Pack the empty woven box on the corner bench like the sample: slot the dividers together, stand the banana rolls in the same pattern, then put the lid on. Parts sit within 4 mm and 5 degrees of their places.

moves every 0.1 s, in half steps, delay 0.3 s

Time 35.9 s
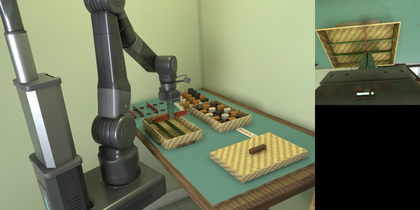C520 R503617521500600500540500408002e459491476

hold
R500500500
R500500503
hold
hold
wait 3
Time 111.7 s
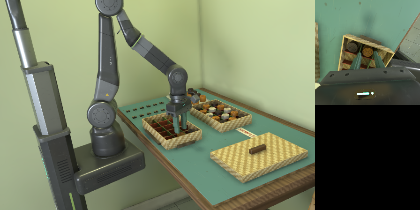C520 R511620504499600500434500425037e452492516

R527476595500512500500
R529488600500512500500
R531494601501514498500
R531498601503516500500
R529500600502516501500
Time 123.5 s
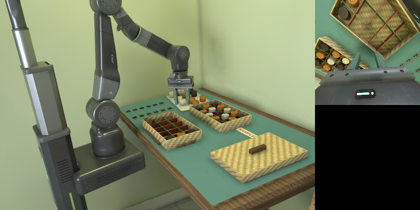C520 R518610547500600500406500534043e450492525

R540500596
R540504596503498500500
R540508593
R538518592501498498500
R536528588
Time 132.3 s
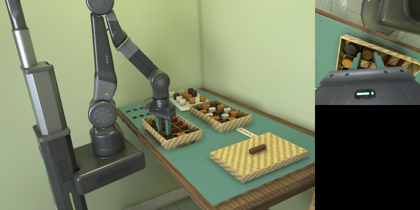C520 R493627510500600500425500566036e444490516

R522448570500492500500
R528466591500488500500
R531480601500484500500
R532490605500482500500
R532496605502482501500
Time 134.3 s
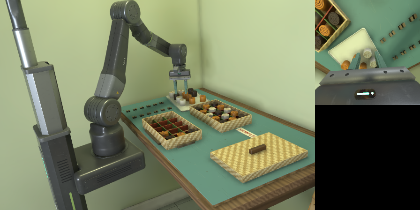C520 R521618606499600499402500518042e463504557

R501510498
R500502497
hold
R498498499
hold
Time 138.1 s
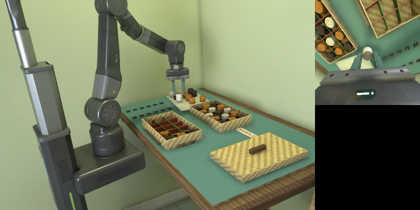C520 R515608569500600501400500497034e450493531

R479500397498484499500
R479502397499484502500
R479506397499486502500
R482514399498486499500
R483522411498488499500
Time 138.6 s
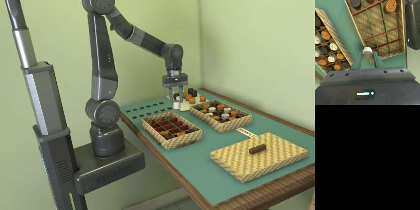C520 R510608540500600501402500482034e441490519

R486530429
R493534455497498500500
R497532479497498500500
R499520492
R498510499
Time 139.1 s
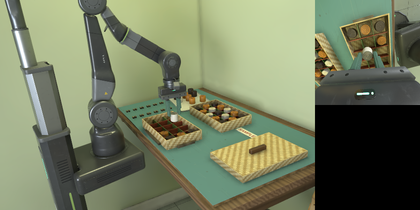C520 R506614517500600501404500473034e441490516

hold
hold
hold
hold
hold
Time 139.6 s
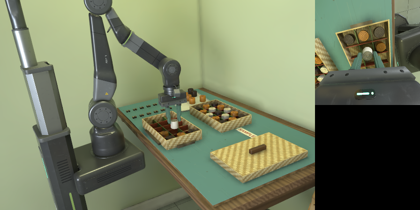C520 R505618515500600500404500472034e444491517

R500500503
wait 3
R500510500
R500520500
R500532500
R499542502
R499538502
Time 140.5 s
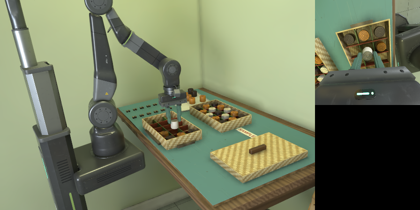C520 R505620515500600500404500472034e447491518

R498524499
R498512499
R499506502500500500503
R499502502
hold
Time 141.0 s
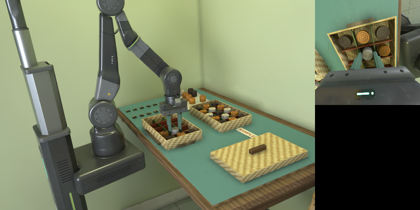C520 R506629515500600500404500472034e456493520

hold
hold
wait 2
R500488500
R499474502
R501454506
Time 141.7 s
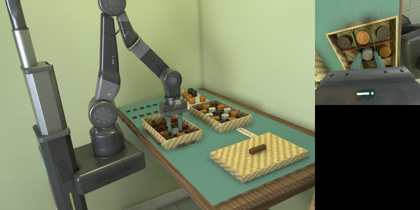C520 R506629515500600500404500472037e456493520

R504440514500498500506
R514438540500494500500
R523448569500490500500
R530464590500486500500
R532478599500482500500
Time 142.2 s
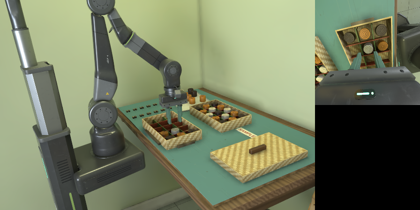C520 R507617520500600500405500470037e444491518

R532490602502482501500
R535496602503482500500
R536498603501480498500
R534500603500480500500
R534502603502480501500
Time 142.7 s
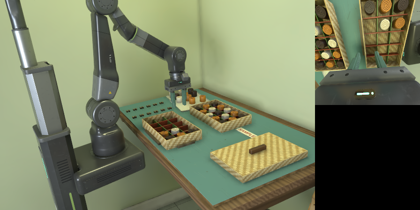C520 R515611547500600500411500455043e449492525

R535502602503480500500
R533500601501482498500
R532500602501482498500
R532502602502480501500
R533506601502480501500
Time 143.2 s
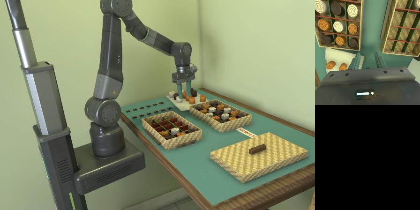C520 R524611576500600499421500439043e460497540

R535516599501482498500
R531526594501482498500
R526538581503486500500
R519548562503492500500
R512546536501496498500
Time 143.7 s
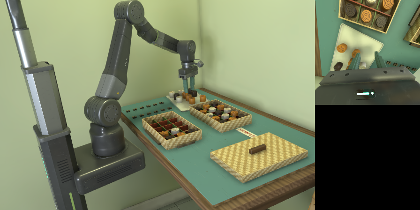C520 R533614604500600499433499426043e470507558

R506536515
R500522503
R498512499
hold
hold
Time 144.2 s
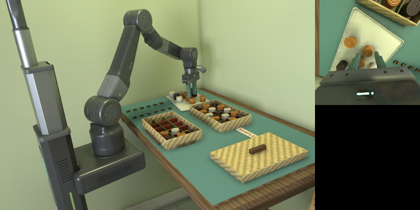C520 R536625614500600500436500423043e475515567

R500498497
hold
hold
hold
R498498496
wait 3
R498508496
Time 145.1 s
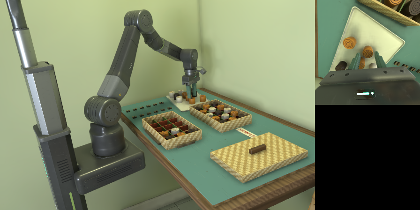C520 R536626614500600500436500423043e475515567

R498518496500500500491
R500516497
R498508499
hold
R498502499
hold
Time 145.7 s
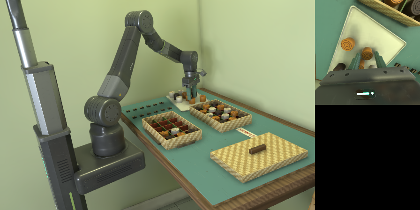C520 R536629614500600500436500423035e476516568

hold
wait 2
R498490499
R498476499
R500454497
R499436494500498500500
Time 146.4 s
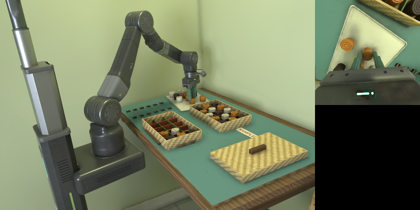C520 R536629614500600500436500423034e476516568

R494432479
R489440460500494500500
R484454432500488500500
R480466411500484500500
R479478400500480500500
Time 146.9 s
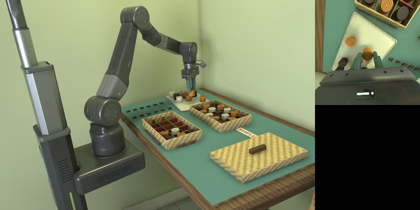C520 R535615611500600500437500422034e473511563

R476488397499478502500
R476494397499478502500
R476496397500478500500
R476498397500478500500
R476498397500478500500
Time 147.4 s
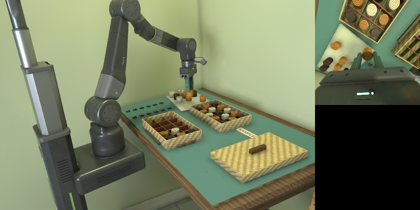C520 R530608582500600500454500411034e463499543

R477498400500476500500
R475498399497476500500
R476500397497478500500
R478502398500478500500
R477508400500478500500
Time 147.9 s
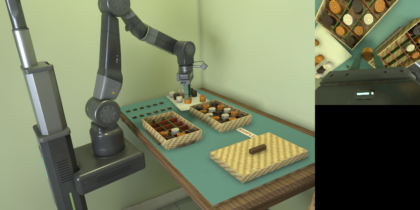C520 R524608554500600500475500403034e455493529

R477514403498480499500
R481522414497486500500
R485530430497490500500
R492534457
R495530481
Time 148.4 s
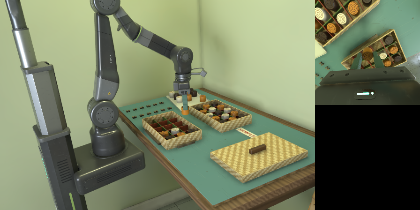C520 R519612527500600501494501400034e450491520

R498518493
R498510499500500500500
hold
hold
hold
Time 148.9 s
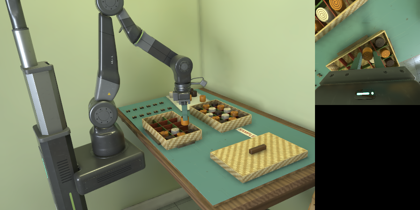C520 R518618520500600500496500400034e454492520

hold
hold
R499500502
hold
hold
R499498502
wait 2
R500510500
R500520500
R500532500
R500540500
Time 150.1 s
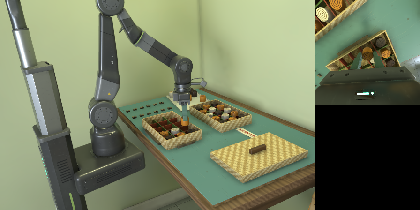C520 R518619521500600500496500400034e455493520

R500536500
R497526500
R497514500
R500506500500500500503
hold
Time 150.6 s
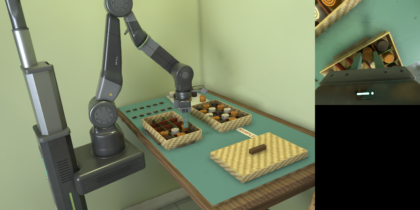C520 R518628521500600500496500400034e464495523

hold
hold
hold
hold
R497488500
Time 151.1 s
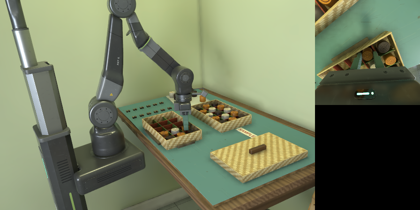C520 R518629521500600500496500400037e465495523

R499474502
R498454506
R498440514500500500506
R500438544
R501448574
R501464592
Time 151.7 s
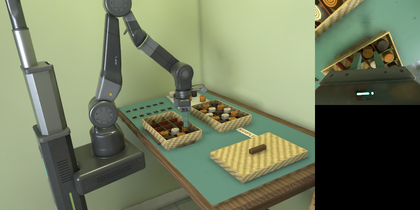C520 R518622522500600500496500400037e456493521

R502478603
R504488608
R501496608
R501500608
R503500609
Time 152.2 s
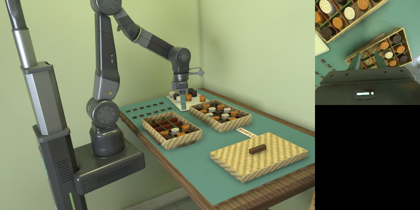C520 R518611545500600500496500400043e451492526

R503500609
R503502609
R501502608
R501500608
R503502606
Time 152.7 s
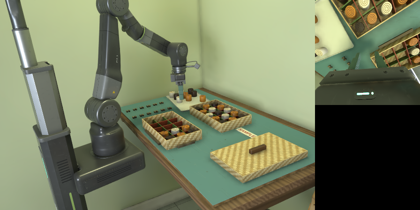C520 R518610575500600500496500400043e456496539

R503508606
R502516603
R502524601
R502538585
R502550564
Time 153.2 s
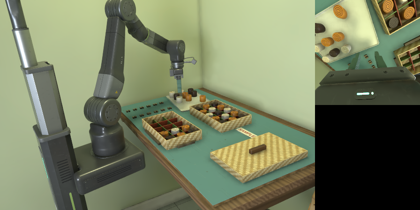C520 R518612605500600500496500400043e461503556

R501546537
R498536514
R499522502
R500510497
R500504497
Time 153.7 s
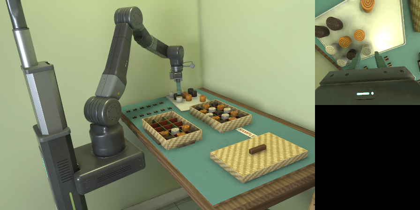C520 R518622623500600500496499400043e465511569

R500500497
hold
hold
hold
hold
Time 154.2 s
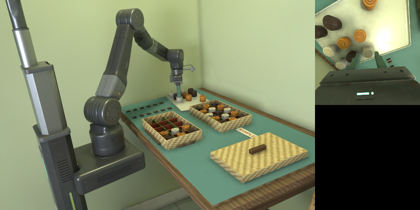C520 R518626624500600500496500400043e466512570

R498498496
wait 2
R500498497
hold
R500500497
R500508497
R500516500500500500490
R500516500
R498510499
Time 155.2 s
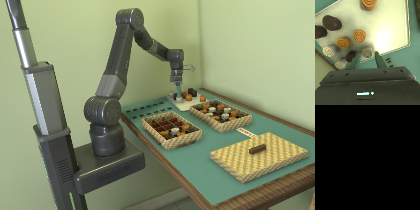C520 R518626623500600500496500400043e466513570

hold
hold
hold
hold
hold
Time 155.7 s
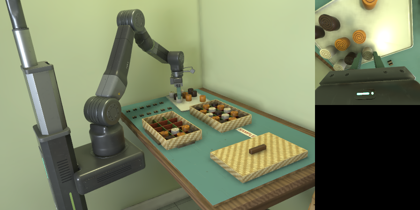C520 R518629624500600500496500400034e467514572

R500490497
R500474497
R500450497
R498432493
R496430471
R495440446
R492456418
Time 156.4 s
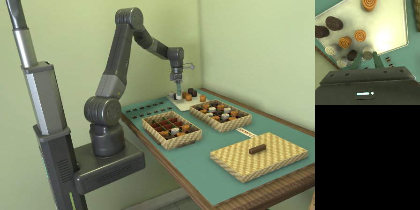C520 R518620623500600500496500400033e465510567

R489470400
R490482390
R490490390
R490494390
R488498389
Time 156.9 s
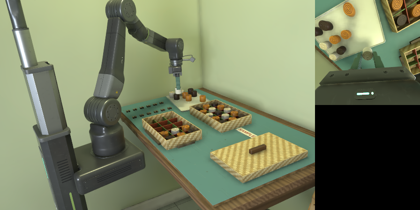C520 R517609601500600501496501400033e458499550

R488498389
R488498389
R488500389
R490502390
R490506390
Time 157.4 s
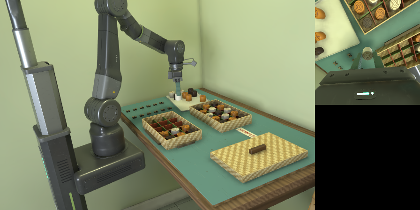C520 R515608570500600501496501400033e451493533

R490510393
R491520404
R492530418
R495534446
R499532473
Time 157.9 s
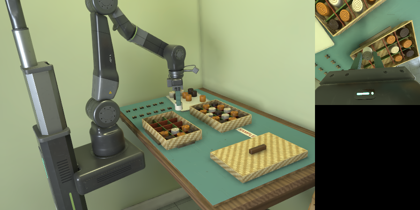C520 R513611540500600501496501400033e446491522

R501522490
R498512499
hold
R500500500
hold
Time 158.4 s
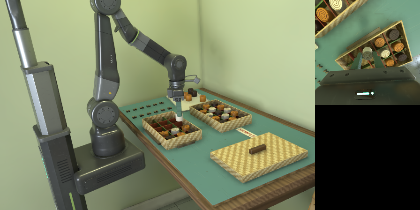C520 R512618532500600500496500400033e450492522

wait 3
R499500502
hold
R499500502
hold
hold
R499508502
R497520500
R498534499
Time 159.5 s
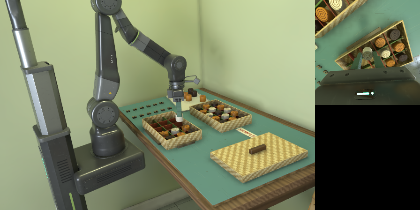C520 R512619533500600500496500400033e451492523

R500540500
R500534500
R498524499
R498514499
R500506500500500500503
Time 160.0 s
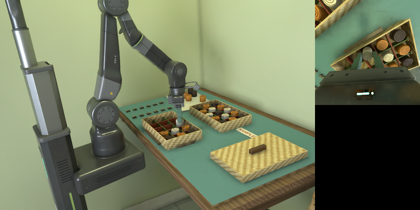C520 R512627533500600500496500400033e458494526

hold
hold
hold
hold
hold
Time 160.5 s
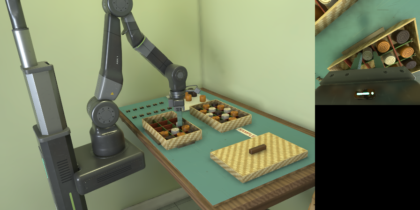C520 R512629533499600500496500400033e460494527

hold
R497488500
R499472502
R499452507
R499440517500500500506
R500440547
R504450576500502500500
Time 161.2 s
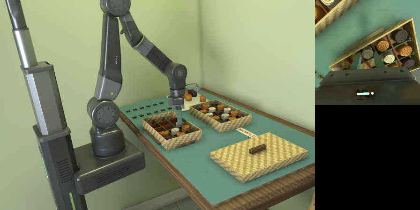C520 R512626533500600500496500400036e457494526

R505466598
R506480606500504500500
R506490609
R506496609
R504500610502504501500
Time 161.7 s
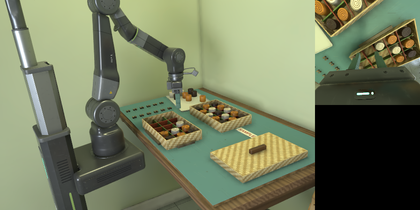C520 R513612552500600500495500400042e449492527

R504500610
R506500609501504498500
R506500609
R506500609503502500500
R504502608502504501500
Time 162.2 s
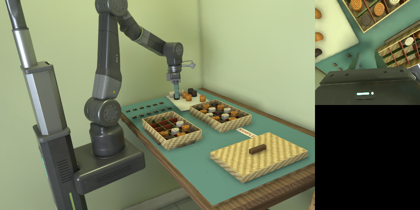C520 R513611579500600499492499400042e454495538

R504502608
R504506608501502498500
R506514606503504500500
R505524600
R504538586500502500500
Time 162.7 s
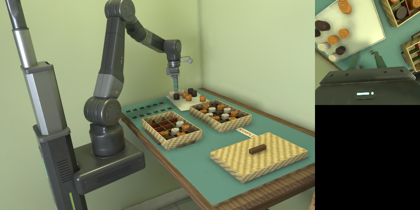C520 R514611613500600499489499401042e460504560

R502548567
R501546540
R500538516503500500500
R500522503
R500510497
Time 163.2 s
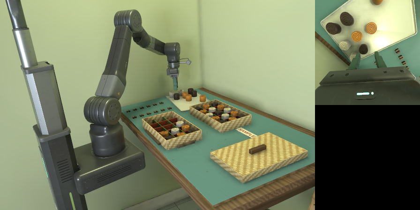C520 R515621637500600499487499401042e464516577

R500502497
hold
hold
hold
hold
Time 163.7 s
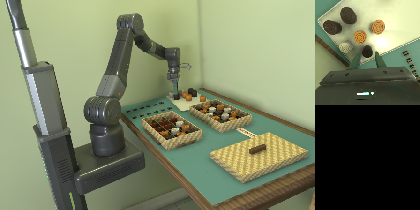C520 R515626639500600500487500401042e465518578

R501498496
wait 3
R500508497
R500516497500500500491
R500516497
R500510497
hold
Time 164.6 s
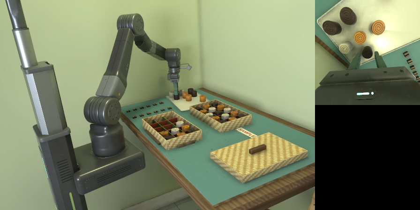C520 R515628639500600500487500401042e466519579

hold
hold
hold
hold
R500488497
R500472497
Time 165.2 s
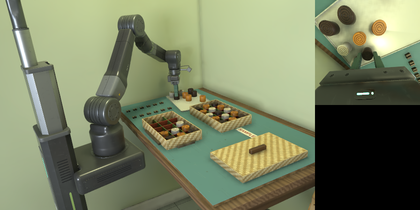C520 R515630638500600500487500401034e466519580

R498450496
R498434493
R495432475
R491440451
R487454424
R484468403
